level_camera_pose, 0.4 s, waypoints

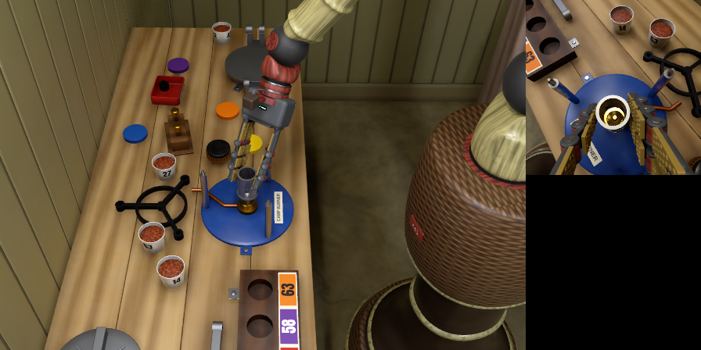R -29 921 853, -29 84 -46, -84 1 54, 39. Camera 1030, 0 73 68, 100 0 0
R493730463471584454416501554039

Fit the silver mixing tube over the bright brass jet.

R492738463471584454416501554030
